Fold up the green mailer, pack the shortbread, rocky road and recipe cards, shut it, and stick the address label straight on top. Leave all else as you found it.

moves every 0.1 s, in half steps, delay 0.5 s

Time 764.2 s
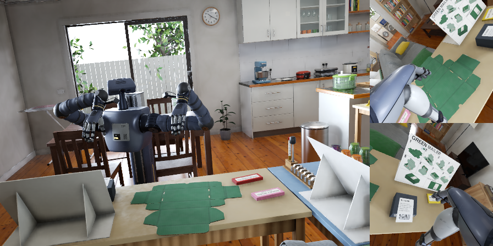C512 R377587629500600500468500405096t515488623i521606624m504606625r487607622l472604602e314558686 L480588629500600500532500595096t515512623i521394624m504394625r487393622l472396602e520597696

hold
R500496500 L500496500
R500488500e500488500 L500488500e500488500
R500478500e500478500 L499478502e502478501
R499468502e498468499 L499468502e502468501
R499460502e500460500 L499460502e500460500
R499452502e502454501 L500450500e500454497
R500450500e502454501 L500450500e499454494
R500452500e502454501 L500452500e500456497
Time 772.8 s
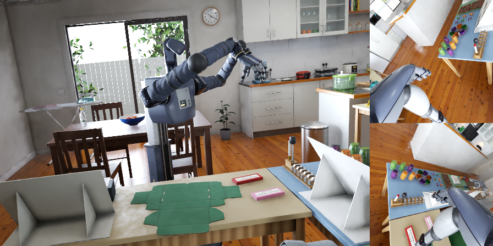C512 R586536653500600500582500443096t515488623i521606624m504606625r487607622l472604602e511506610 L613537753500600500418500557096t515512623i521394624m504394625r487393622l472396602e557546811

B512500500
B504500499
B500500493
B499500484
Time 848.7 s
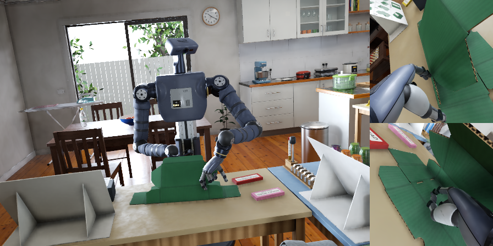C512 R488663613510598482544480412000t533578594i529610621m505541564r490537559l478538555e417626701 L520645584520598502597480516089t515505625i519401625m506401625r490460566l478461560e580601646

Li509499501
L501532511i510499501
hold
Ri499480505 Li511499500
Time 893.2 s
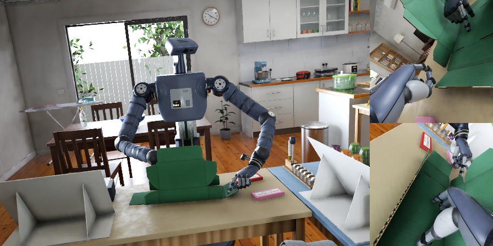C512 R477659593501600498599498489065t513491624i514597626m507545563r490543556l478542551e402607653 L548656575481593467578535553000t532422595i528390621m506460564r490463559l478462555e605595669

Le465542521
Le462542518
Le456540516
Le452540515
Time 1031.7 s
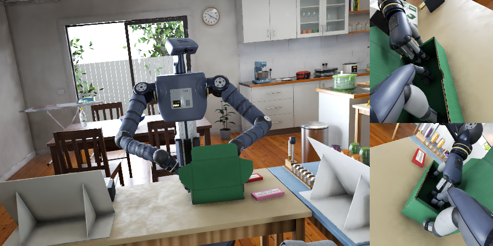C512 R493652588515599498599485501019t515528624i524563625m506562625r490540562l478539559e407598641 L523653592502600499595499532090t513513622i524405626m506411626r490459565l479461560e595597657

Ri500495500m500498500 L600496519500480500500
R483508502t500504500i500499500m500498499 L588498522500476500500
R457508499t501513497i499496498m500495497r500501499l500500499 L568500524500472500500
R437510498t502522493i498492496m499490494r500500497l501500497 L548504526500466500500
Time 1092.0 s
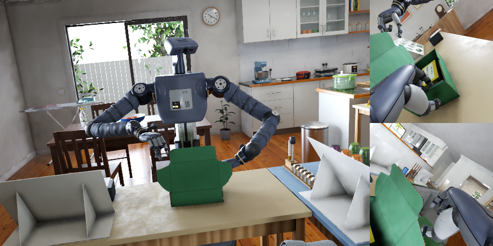C512 R465601572537582457554443438029t515517624i515577625m506544574r490540566l479539560e366582652 L525647591466594498594534506017t515476624i515432625m506456574r490460566l479461560e606590654

R535502505493518497500 Lt500496500i500505500
R533500503493518497500 Lt500496500i500505500
R532500502494516495500 Lt500496500i500501500
R520502501497510497500 Lt500496500
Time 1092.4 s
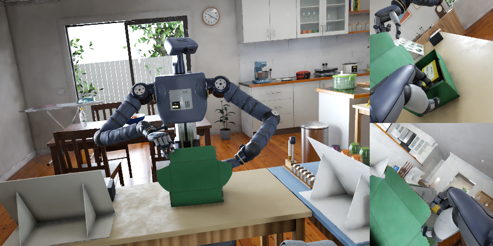C512 R472601572533579448543439434029t515517624i515577625m506544574r490540566l479539560e376596652 L525647592466594498594534506010t515472624i515438625m506456574r490460566l479461560e606590654

R507502501 Lt500496500
Lt500496500
Rm500500501 Lt500496499i501507498
R500502500497500500500t500504500i500496500 Lt501485494i503519493m500500498r500500498l500500498
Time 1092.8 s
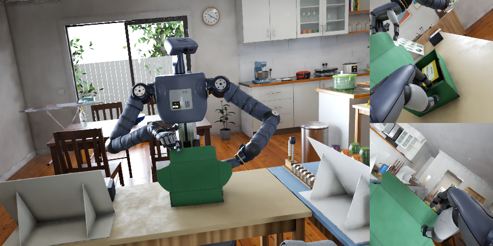C512 R479600572528575440532434432029t515517624i515577625m506544574r490540566l479539560e390608654 L525647592466594498594534506003t515467624i516442626m506456574r490460566l479461560e606590654

R500506497490500497500t500505500i500495500 Lt503475489i505528487m500500497r500500497
R498510496482500491500 Lt504471486i506530484m500500497l501500497
R497510497478500490500t500503500i500495500 Li506530484m500500497r500500497
R497508500478500490500t500503500i500495500 Lm500500497r500500497l501499497
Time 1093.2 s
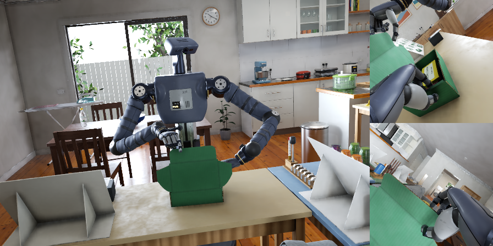C512 R481600572527574439529433432029t515517624i515577625m506544574r490540566l479539560e394611654 L525647592466594498594534506000t515464625i516441626m506456574r490460566l479461560e606590654

R500506500479500491500t500503500i500495500 Lm500500497
R500504503481500492500t499503500i499495500 Lm500500497r500500497l500500498
R500504503485500493500t499503500i499495500 Lm500500497l500500498
R500504503491500495500t500503500i500495500 Lm500500497r499499497l500500498
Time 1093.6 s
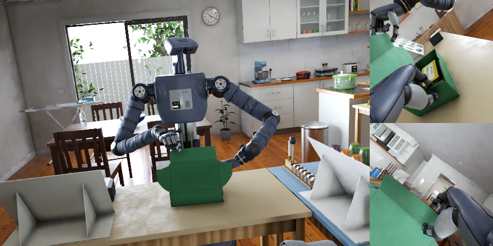C512 R481601571530567432527426438023t515521624i516573625m506544574r490540566l479539560e395613659 L525647592466594498594534506000t515462624i516443625m506456571r491460563l479461557e606591654

R500504503494500498500t500504500i500494500
R499506504496500499500i500494500 Lm500500497l500499498
R499508504t500504500i500499499
R499510504t500504500 Lm500499498r500499499l500499499
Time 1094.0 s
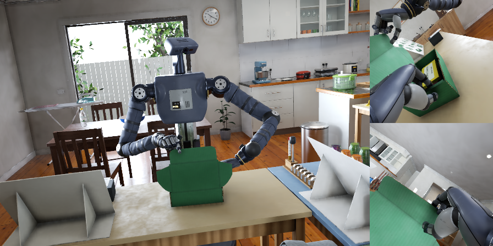C512 R481602571533554423522416450016t515524624i515567626m506544575r490540566l479539560e400619670 L525647592466594498594534506000t515462623i516443625m506456568r491460560l479460554e606590654

R499512504t500504500i500500499
R499514504t500504500
R500514503504500501500t500504500i500500501e495498503 Lr500498499
R500514503509500502500t500504500i500499500e485492490
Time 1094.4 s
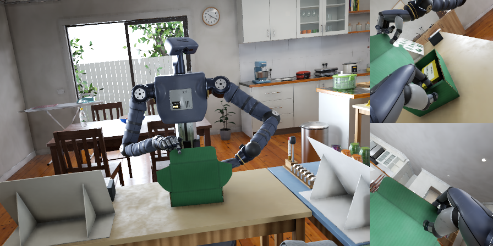C512 R481602572534550421520413454010t515529624i515563626m506544574r490540566l479539560e404621676 L525647592466594498594534506000t515462624i516443625m506456564r490459557l479459552e606591654

R500512503512500504500t500503500e477488481
R499514504515500507500t500503500e471486472
R499516504518500507500t500503500e469482465
R500516503519500508500t500503500
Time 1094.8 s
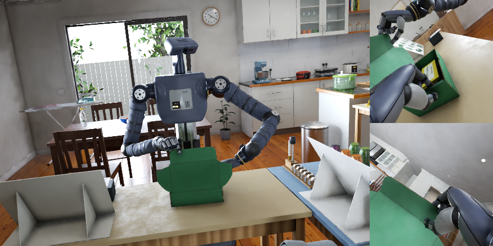C512 R481604573534550421520414454007t515533624i515566626m506544575r490540566l479539560e404622678 L525647592466594498594534506000t515462624i516443625m506455563r490458557l478459551e606591654

R502516501522500510500t500503500
R502518501522500510500t500503500i501494499
R503518500515500507500t500503500
Rt499503500i501492499
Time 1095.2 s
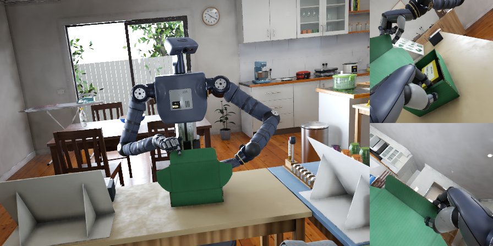C512 R480606575532558425523418447005t515537624i514569626m506544574r490540566l479539560e400620674 L525647592466594498594534506000t515462624i516443625m506455563r490457556l478459551e606590654

Rt500504498i502485497m500501500l500500499
R501512498t501514493i504474493m500500497r500500497l500500497
Rt503523488i506464488m500500497l501500497
Rt503521489i506466487m500500497r500500497
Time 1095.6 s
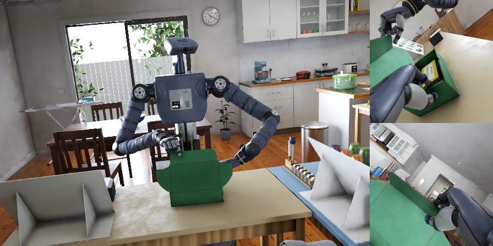C512 R480607576529568433527427437003t515540624i514574627m506543574r490540566l479539560e395616666 L525647592466594498594534506000t515462624i516443625m506455563r490457556l478459551e606590654

Ri505472489m500500497r500500497l501501498
Ri505473489m500500497l500500498e514510514
Rm500500497r500500497l500500498e537524534
Rm500500497r500500497l500500498e550532543
